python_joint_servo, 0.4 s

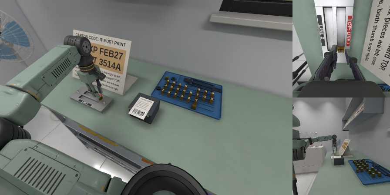R joints -99 102 83 91 78 96 102, 558 426 888, 0 0 -100, 100 -10 0, 24. Torso joints 590. Base. Head 21 46. Camera 231 28 1320, 64 24 -73, 35 -94 0
arm.servo_j([-1.722, 1.779, 1.454, 1.586, 1.357, 1.683, 1.779])
arm.gripper.move(0.024)
torso.move(0.590)
base.move(0.000, 0.000, 0.000)
head.move(0.360, 0.811)

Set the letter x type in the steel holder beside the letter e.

arm.servo_j([-1.683, 1.850, 1.386, 1.627, 1.276, 1.734, 1.672])
